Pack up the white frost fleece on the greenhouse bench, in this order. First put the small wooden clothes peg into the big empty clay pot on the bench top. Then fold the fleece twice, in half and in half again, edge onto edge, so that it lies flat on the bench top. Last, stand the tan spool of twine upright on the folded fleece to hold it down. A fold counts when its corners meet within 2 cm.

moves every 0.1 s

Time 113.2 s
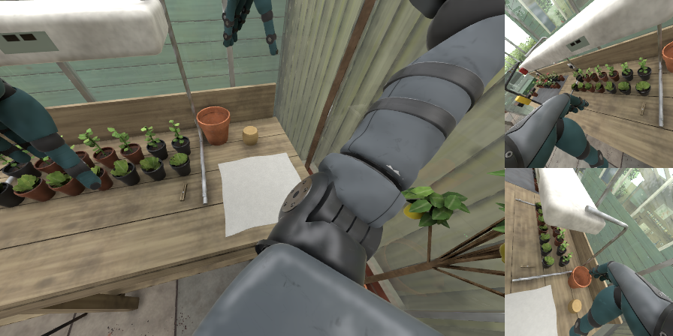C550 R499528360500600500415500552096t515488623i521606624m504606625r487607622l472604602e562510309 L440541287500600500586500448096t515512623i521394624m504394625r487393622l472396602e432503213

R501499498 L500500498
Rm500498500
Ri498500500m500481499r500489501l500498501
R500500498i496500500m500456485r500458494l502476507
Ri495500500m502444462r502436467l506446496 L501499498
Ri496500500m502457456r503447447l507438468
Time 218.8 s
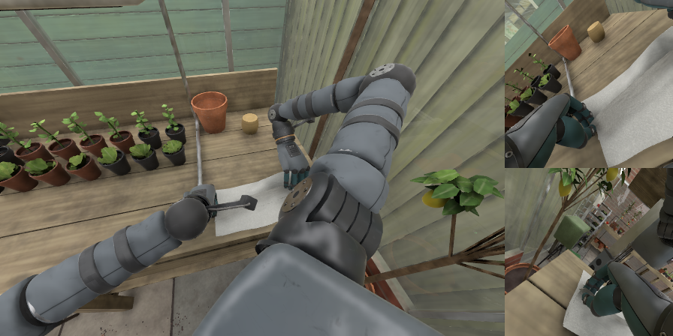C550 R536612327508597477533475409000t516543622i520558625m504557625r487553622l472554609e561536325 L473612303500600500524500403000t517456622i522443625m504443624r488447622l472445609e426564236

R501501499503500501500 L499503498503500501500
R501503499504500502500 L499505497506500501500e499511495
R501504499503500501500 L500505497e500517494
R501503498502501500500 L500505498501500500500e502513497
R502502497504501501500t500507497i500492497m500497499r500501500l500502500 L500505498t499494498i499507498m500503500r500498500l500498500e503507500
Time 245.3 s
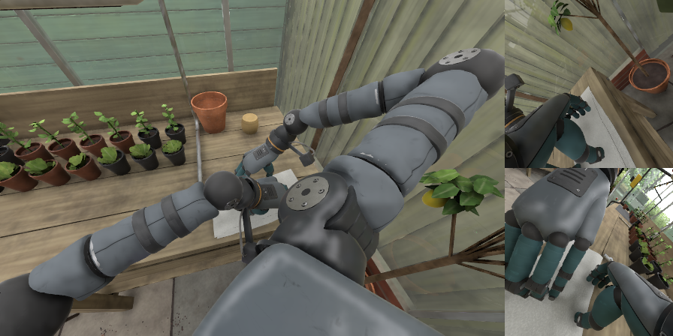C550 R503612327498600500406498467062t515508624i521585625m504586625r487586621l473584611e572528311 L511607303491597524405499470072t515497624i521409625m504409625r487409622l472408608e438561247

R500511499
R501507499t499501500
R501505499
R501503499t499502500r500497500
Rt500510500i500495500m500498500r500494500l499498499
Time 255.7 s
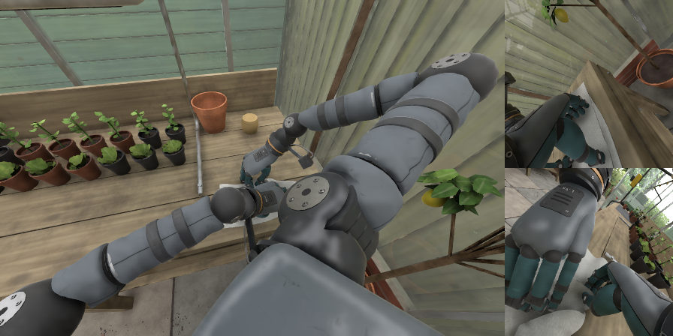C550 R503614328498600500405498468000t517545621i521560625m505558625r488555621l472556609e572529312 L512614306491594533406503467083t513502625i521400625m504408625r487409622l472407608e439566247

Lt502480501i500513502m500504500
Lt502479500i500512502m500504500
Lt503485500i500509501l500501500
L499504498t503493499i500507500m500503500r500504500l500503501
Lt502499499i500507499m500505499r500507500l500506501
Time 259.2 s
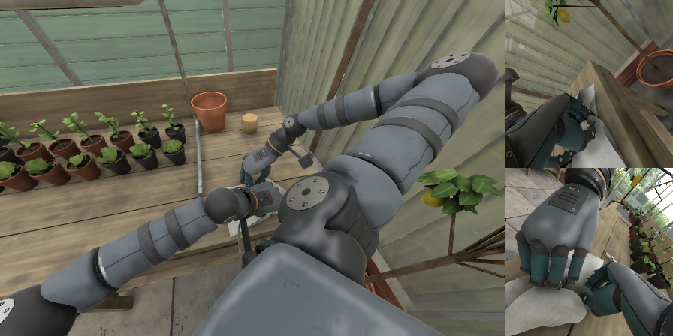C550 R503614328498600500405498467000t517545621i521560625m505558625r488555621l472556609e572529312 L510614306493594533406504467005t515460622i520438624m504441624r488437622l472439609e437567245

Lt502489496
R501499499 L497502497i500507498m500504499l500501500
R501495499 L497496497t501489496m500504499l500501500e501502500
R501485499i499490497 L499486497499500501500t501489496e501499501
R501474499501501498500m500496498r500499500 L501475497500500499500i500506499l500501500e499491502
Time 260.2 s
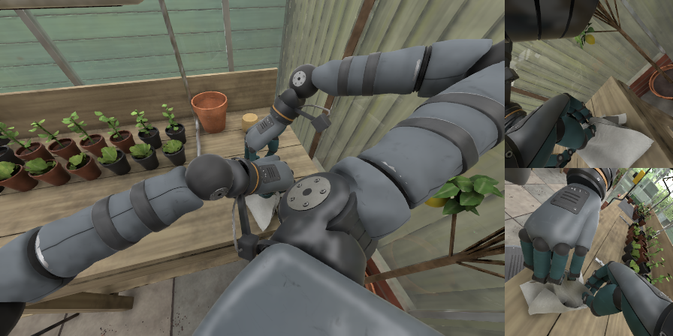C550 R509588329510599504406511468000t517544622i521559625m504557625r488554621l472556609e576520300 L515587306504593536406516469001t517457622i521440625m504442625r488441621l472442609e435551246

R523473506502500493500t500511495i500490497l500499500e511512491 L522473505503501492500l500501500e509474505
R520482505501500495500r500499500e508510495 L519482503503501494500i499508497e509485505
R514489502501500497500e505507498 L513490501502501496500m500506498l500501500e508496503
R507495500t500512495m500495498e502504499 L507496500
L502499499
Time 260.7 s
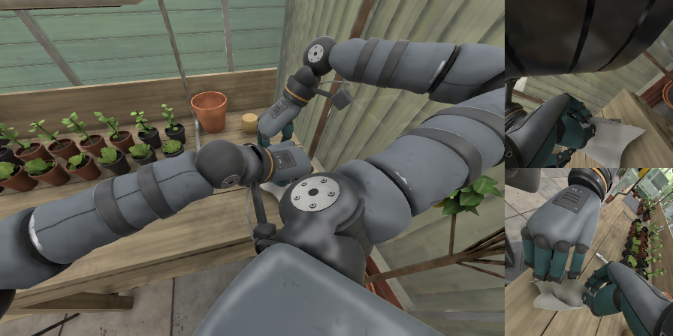C550 R517580331517598506407517468000t517544622i521559625m504557625r488553621l472555609e580524296 L522580308512591538407525471000t517457622i520440625m504443625r488442621l472443609e438543248

Ri499490497
hold
hold
Rt500513495i499490496r500499500l500499500
hold
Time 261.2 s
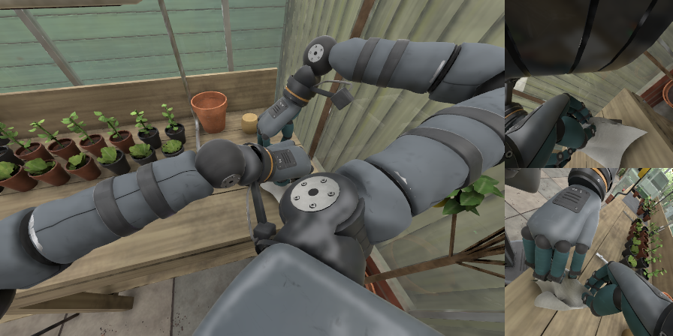C550 R517580331517598506407518468000t517544622i521559625m504557625r488553621l472555609e580524296 L522580308512591539407525471000t517457622i520440625m504443625r488442621l472443609e438543248

hold
hold
Ri500489496
hold
hold
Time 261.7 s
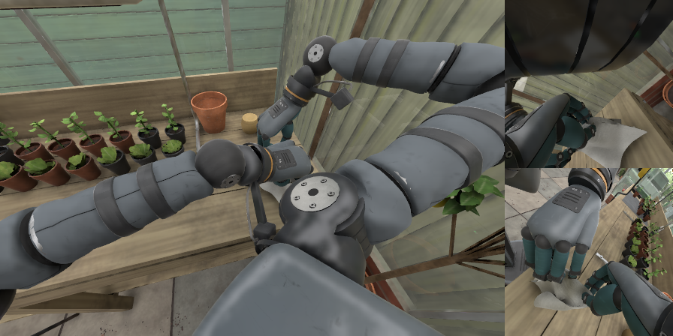C550 R517580331517598506407518468000t517544622i521559625m504557625r488552621l472554609e580524296 L522580308512591539407525471000t517457622i520440625m504443625r488442621l472443609e438543248

hold
hold
hold
hold
hold
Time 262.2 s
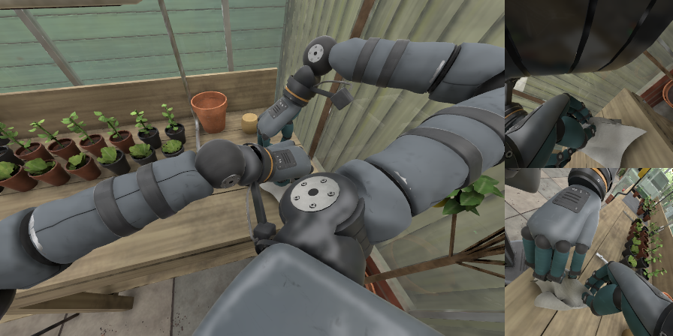C550 R517580331517598506407518468000t517544622i521559625m504557625r488552621l472554609e580524296 L522580308512591539407525471000t517457622i520440625m504443625r488442621l472443609e438543248

hold
hold
hold
R500502499 L500502498500500499500
R499506499500500499500 L499506498
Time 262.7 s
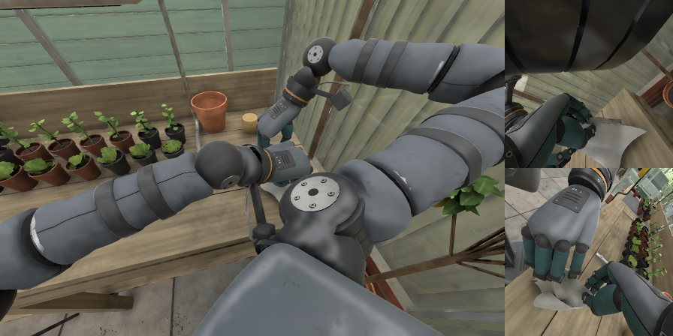C550 R517581331517598506407518468000t517544622i521559625m504557625r488552621l472554609e580524297 L522581308513591538408525471000t517457622i520440625m504443625r488442621l472443609e438544248

R495510498 L496510497
R491512497501500499500 L492512497
R485510496501500498500 L486510496t500488495
R479507495 L481507494
R472503493500500499500 L475504494500499501500
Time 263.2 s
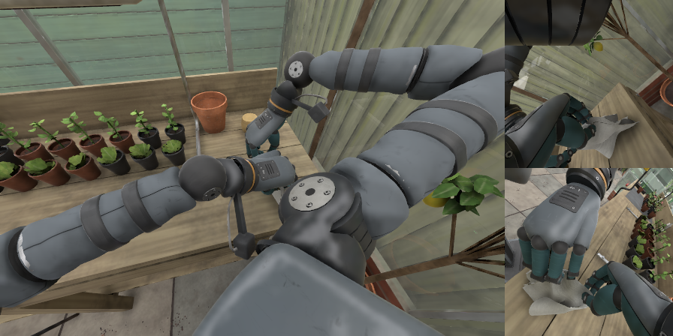C550 R509586330520598506407521469000t517544622i521559625m504557625r488552621l472554609e576524302 L515586307513591539408525471000t517457622i520440625m504443625r488442621l472443609e433548245

R469500493501500499500 L473502494500499502500
R471499494501500499500 L474501494499500502500
R475499494 L478501494
R482500495 L484501495500500501500
R489500497 L490500496
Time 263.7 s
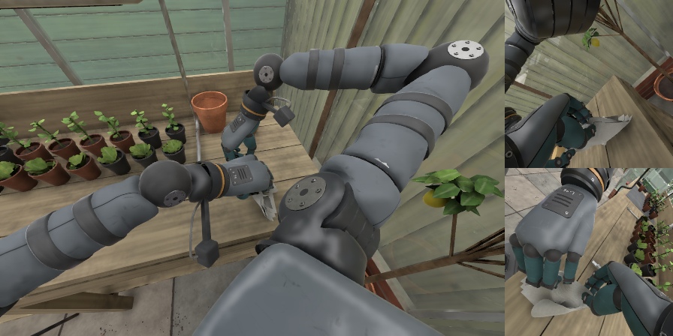C550 R496586327521598507408522469000t517544622i521559625m504557625r488552621l472554609e569526314 L503587305511592538407523471000t517457622i520440625m504443625r488442621l472443609e426550238

R495499498 L496500498
hold
hold
hold
hold
R501495499500500499500 L501496498e502494501
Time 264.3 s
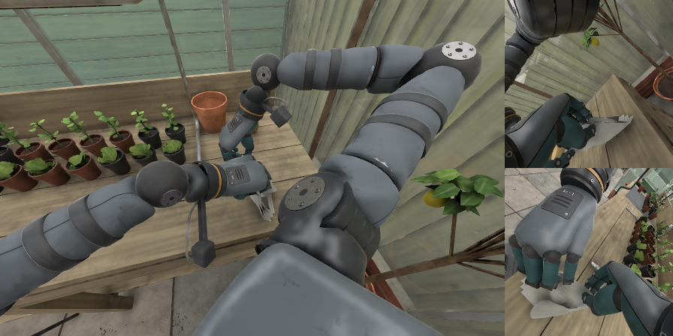C550 R495586327521598507408522469000t517544622i521559625m504557625r488552621l472554609e568526315 L502587305510592538407523471000t517457622i520440625m504443625r488442621l472443609e425550237

R503491500 L503492498
R507486501501500499500 L508489498
R513482502 L513486500e509486508
R522482504501500499500 L522487502500500499500e514478511
R530484506 L529490503501500498500
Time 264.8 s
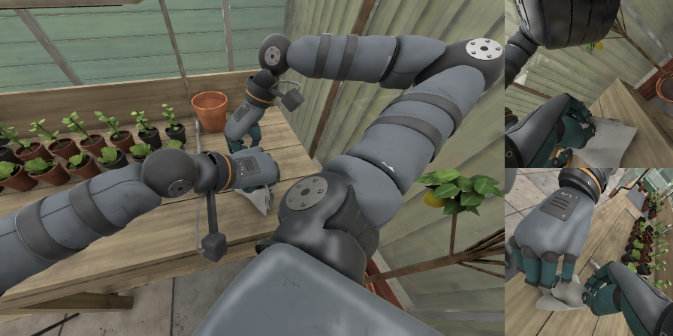C550 R501579329523597508408524469000t517544622i521559625m504557625r488552621l472554609e572524310 L508582306511592538407523471000t517457622i520440625m504443625r488442621l472443609e429542240

R533488508501500498500 L532494504501501498500
R532492508 L531496504501501498500
R524494505 L524498503501500498500
R515496503500500499500 L515499501501500498500
R507498501 L507499499
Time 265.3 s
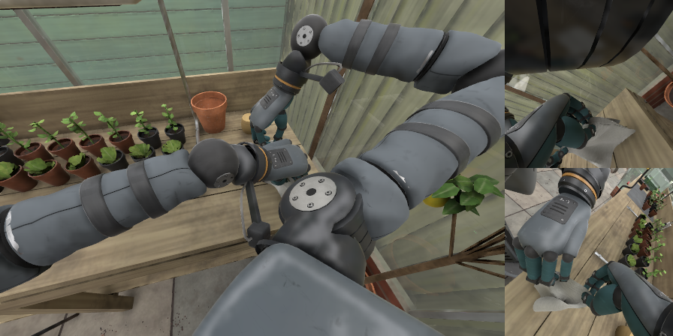C550 R515575332524597508409526469000t517544622i521559625m504557625r488552621l472554609e577524301 L521580309514591539408526472000t517457622i520440624m504443625r488442621l472443609e437539247

hold
L501500497
hold
hold
hold
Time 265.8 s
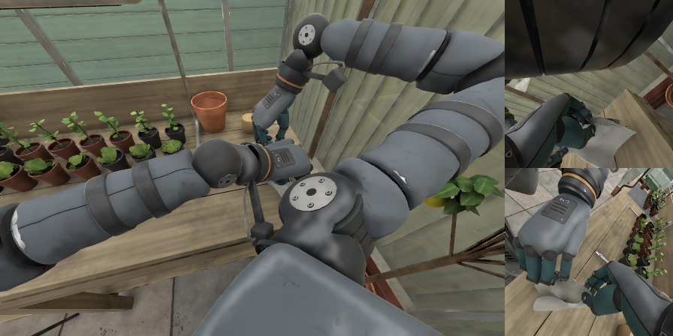C550 R516574332525597508409526469000t517544622i521559625m504557625r488552621l472554609e577524301 L522579309515591539408527472000t517457622i520440624m504443625r488442621l472443609e438539247

hold
hold
hold
hold
hold
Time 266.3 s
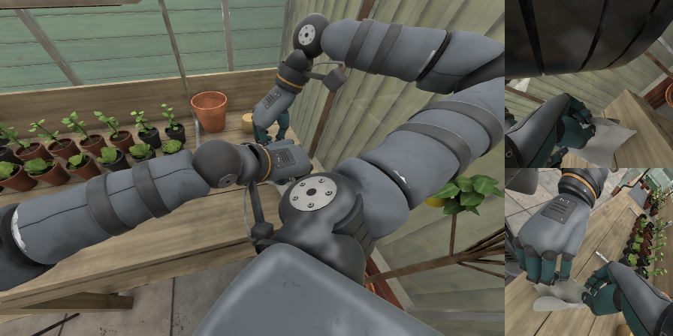C550 R516574332525596508409526469000t517544622i521559625m504557625r488552621l472554609e577524301 L522579309515591539408527472000t517457622i520440624m504443625r488442621l472443609e438539247

hold
hold
hold
hold
hold
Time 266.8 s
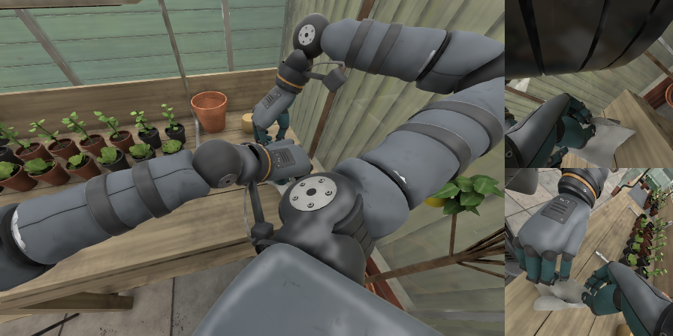C550 R516574332525596508409526469000t517544622i521559625m504557625r488552621l472554609e577524301 L522579309515591539408527472000t517457622i520440624m504443625r488442621l472443609e438539247

hold
hold
hold
hold
hold
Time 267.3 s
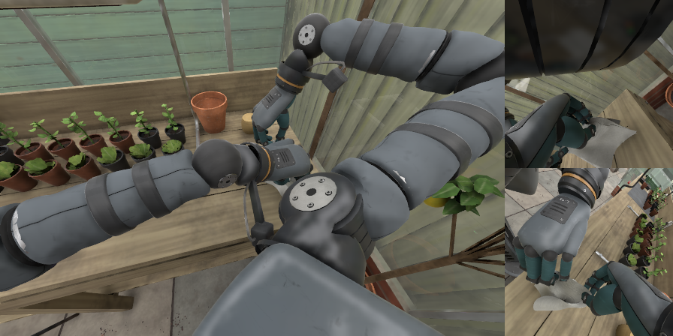C550 R516574332525596508409526469000t517544622i521559625m504557625r488552621l472554609e577524301 L522579309515591539408527472000t517457622i520440624m504443625r488442621l472443609e438539247

hold
hold
hold
hold
hold
